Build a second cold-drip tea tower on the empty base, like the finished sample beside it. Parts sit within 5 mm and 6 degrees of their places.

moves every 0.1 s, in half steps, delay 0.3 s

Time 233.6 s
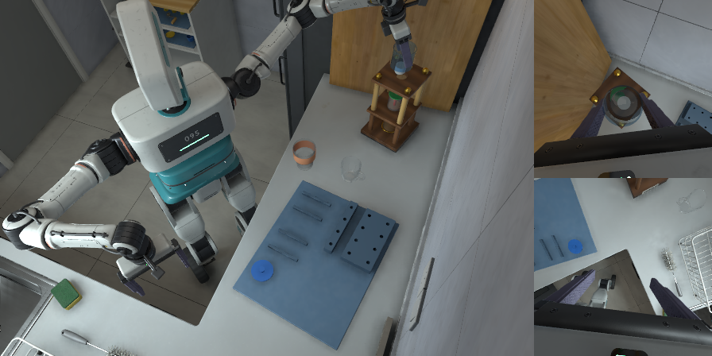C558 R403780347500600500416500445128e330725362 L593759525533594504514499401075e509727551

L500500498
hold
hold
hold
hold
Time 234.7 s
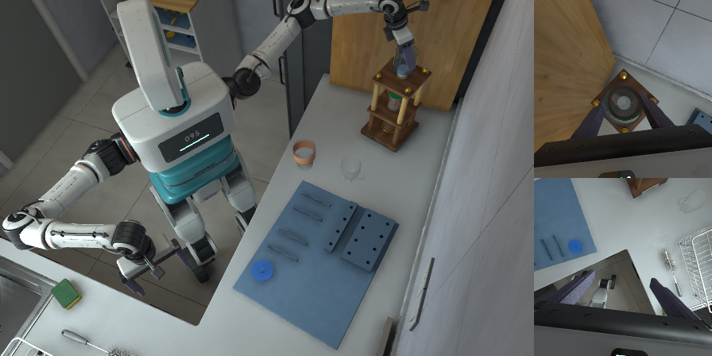C558 R403780347500600500416500445128e330725362 L596767527534594506517500402075e508728552

L500526500
L500522500
L498512500
hold
hold
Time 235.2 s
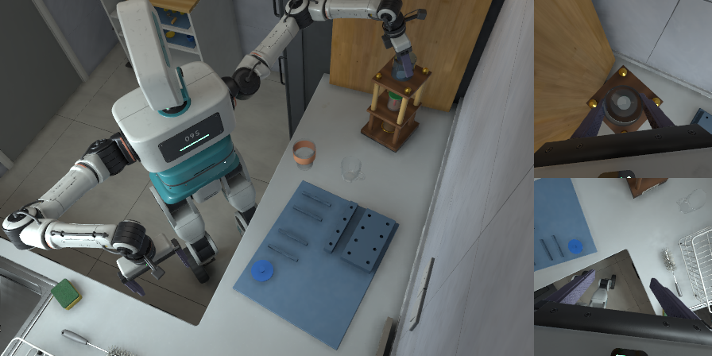C558 R403780347500600500416500445128e330725362 L596774527534594506517500401075e507729553

hold
L500502500
hold
hold
hold
L502504500500500500519
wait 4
L500498500
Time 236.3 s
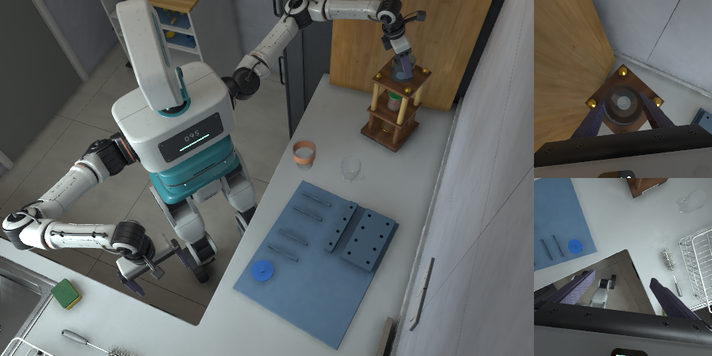C558 R403780347500600500416500445128e330725362 L595775527534594506517500402075e506730554

L496490499
L490474498
L484452497
L476432496
L468430487500502500460e498488498
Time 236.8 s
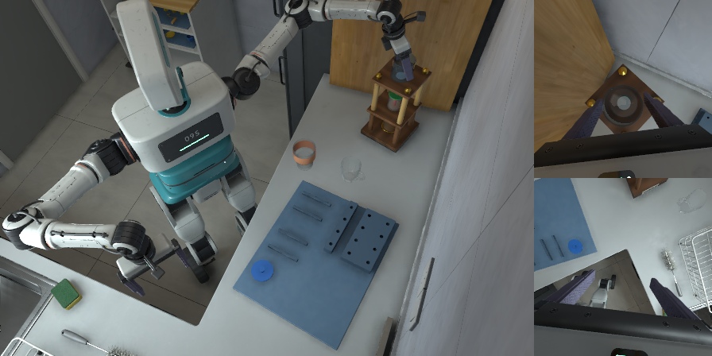C558 R403780347500600500416500445128e330725362 L595775527534594506517500402094e506729554

L460444473500506500460
L453470454500510502460
L442496432499514504500
L438518417499518504466
L439530415499522504500
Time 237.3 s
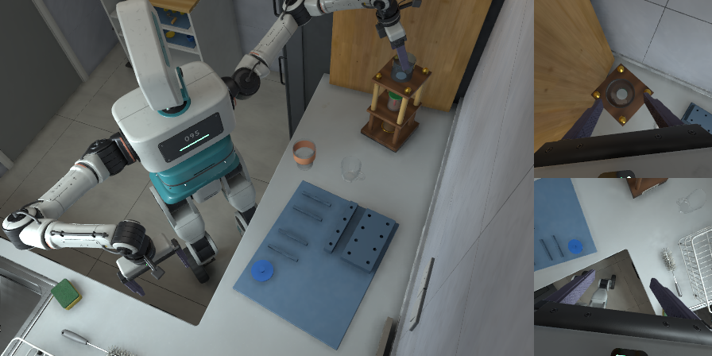C558 R403780347500600500416500445128e330725362 L588759524534594505515500401094e505726554

L441538414499524506500
L443544414499524506500
L445548412499526506500
L445548414499526506500
L444548416499528506500e529522482
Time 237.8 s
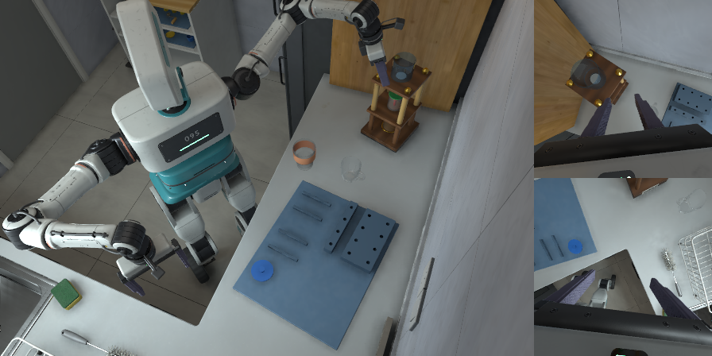C558 R403780347500600500416500445128e330725362 L572763503532595500498501400054e504727555

L444548416501530506500e536528477
L444550416501530506500e539526472
L444550418499530504500e540532468
L444550420499532504500e543538460
L444550420499532504500
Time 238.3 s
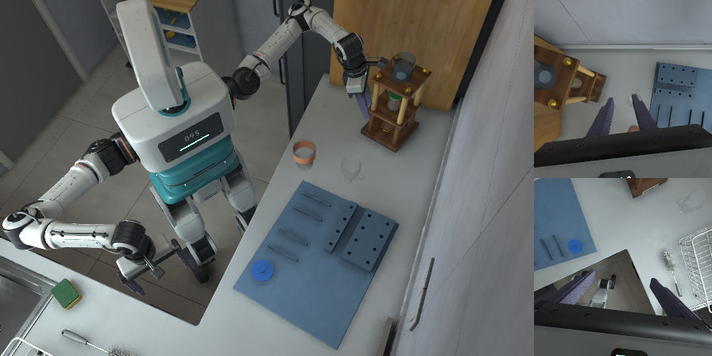C558 R403780347500600500416500445128e330725362 L556776479527596493472501404042e511732551

L444550420500532502500
L442550420500532500500
L440550422500532500500
L440550422498532500500
L440550422498534500500
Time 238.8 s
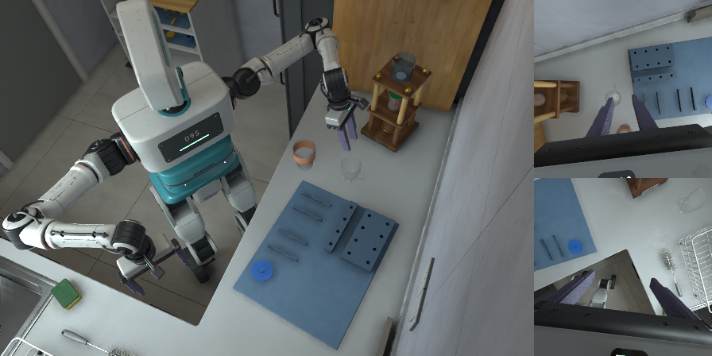C558 R403780347500600500416500445128e330725362 L541790457521597487445500416042e523744539

L437550423498534500500
L435548425496532499500
L435548427494530497500
L433548427494530497500
L431546426494530497500
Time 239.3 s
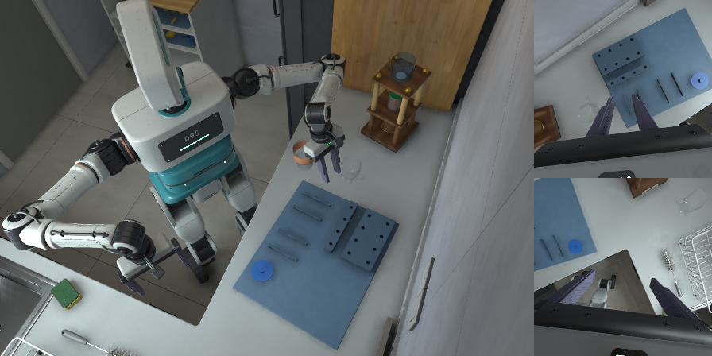C558 R403780347500600500416500445128e330725362 L524804435516597480422500437042e532764517

L430546428492530497500
L428546432492528499500
L426546433492528499500
L424544433492526499500
L421544435492524499500
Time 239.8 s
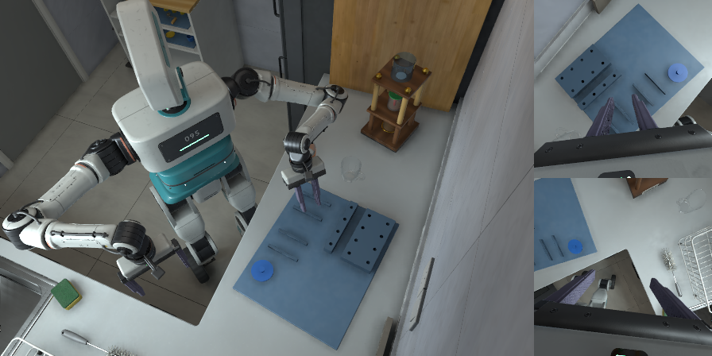C558 R403780347500600500416500445128e330725362 L505817415512595471407501462042e530779497

L421544437492524499500
L420544441492524501500
L418544442492522501500
L422550445494518501500
L427554448494516501500e454534458
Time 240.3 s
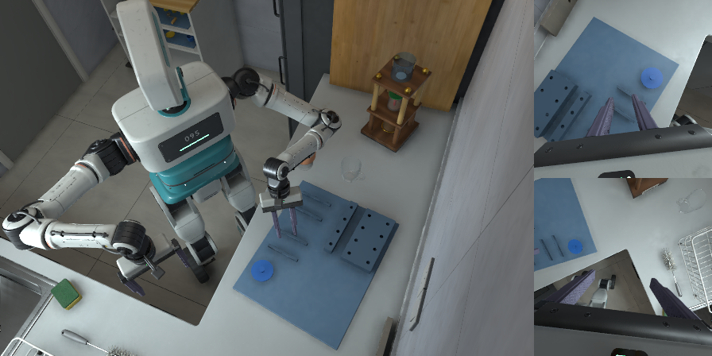C558 R403780347500600500416500445128e330725362 L484830397506593463401500486042e523789480

L442552456496514499500e460530471
L467548468498510500500e474520484
L485534481498506502500
L495516491
L498504498
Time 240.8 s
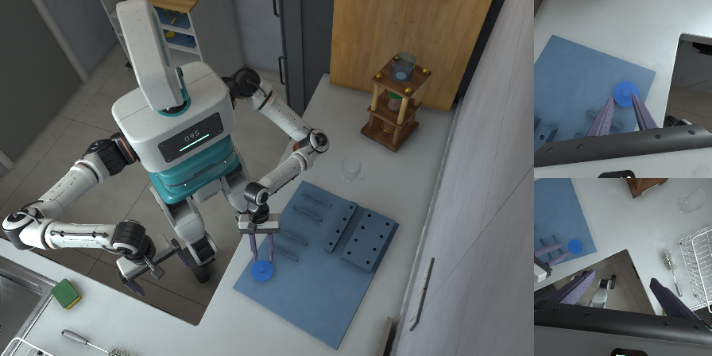C558 R403780347500600500416500445128e330725362 L464844382499591458400500503042e512797467

hold
hold
hold
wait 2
L503512496
L504522490502502498500
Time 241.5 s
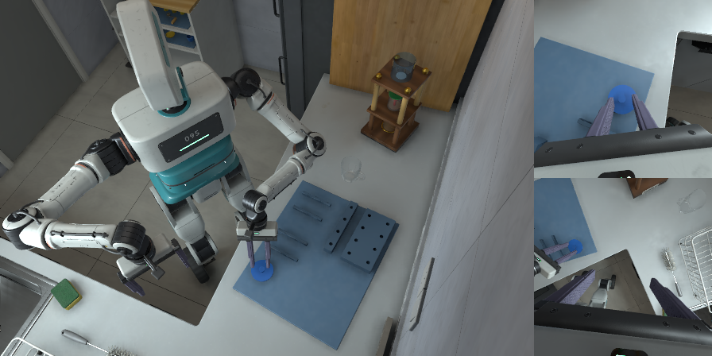C558 R403780347500600500416500445128e330725362 L462849379497590457400500506042e510799466

L502526488
L502522488
L501514494
hold
hold
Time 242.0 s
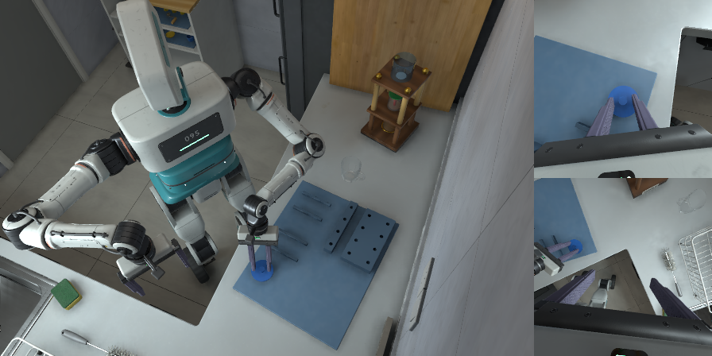C558 R403780347500600500416500445128e330725362 L462853378497591459400500507042e509799465

L500500500500500500474
hold
hold
hold
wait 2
L500496500
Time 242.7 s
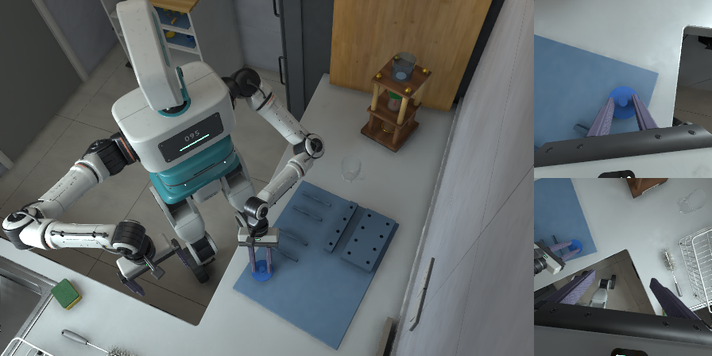C558 R403780347500600500416500445128e330725362 L462854377497591459400500507036e509800465

L500480500500500500496
L500460500
L500452500
L502454500e504490490
L500474500
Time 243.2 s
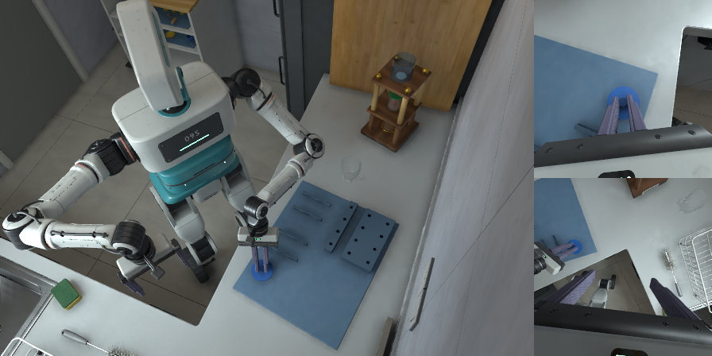C558 R403780347500600500416500445128e330725362 L462852377497591458400500507019e509799465

L500492500
hold
L500500500
L502498500
L513490508500498500500
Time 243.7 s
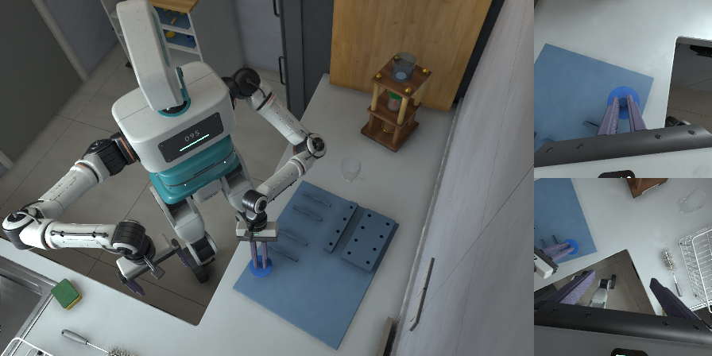C558 R403780347500600500416500445128e330725362 L462844377497591459400500507019e510797463

L530480517500496500500
L552470529500492500500
L569458539500488500500
L578452547500486500500
L581448549500484500500e540472557
L583448552502482500500
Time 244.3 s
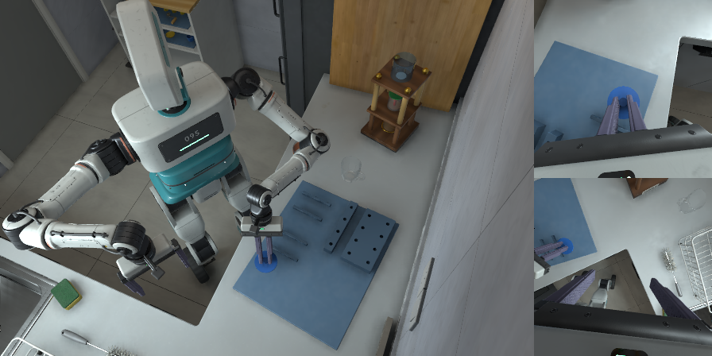C558 R403780347500600500416500445128e330725362 L469840381499591458400500504019e514795467

L583448552502480500500
L583446552500478500500
L581446553500478498500
L580446555502476498500
L578446557502474500500
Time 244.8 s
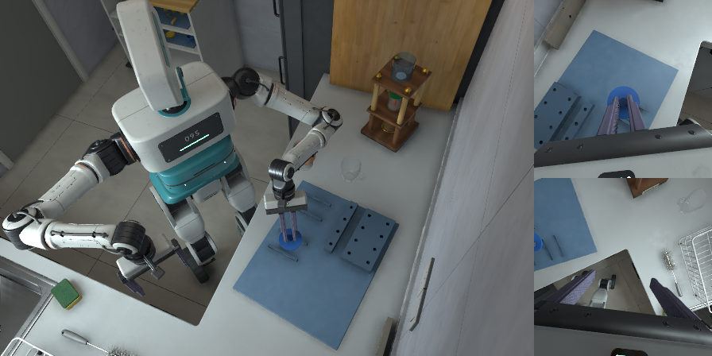C558 R403780347500600500416500445128e330725362 L491825394505591458401500488019e526786484

L575446561500474500500
L573444562500474500500
L573444564500472500500
L571444566500470500500
L568444570502470500500
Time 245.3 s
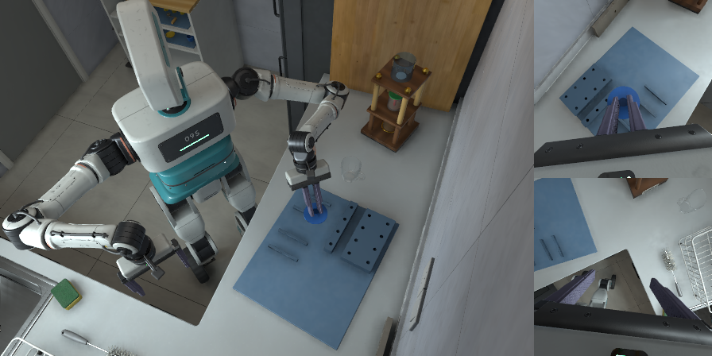C558 R403780347500600500416500445128e330725362 L513810410515591461406500465019e532773502

L565444573502470500500
L563446575500470498500
L561446575500468498500
L559446576502468500500
L558446580502468500500
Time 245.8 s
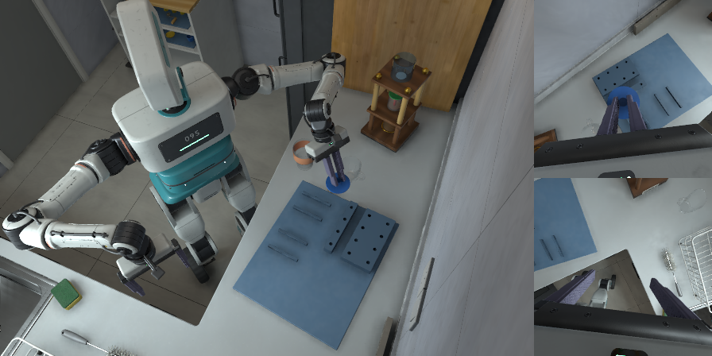C558 R403780347500600500416500445128e330725362 L532795429524591466419500441019e531759521

L558446582500468500500
L556446582500468500500
L554446583500468498500
L554450583502468498500
L553450585502468500500
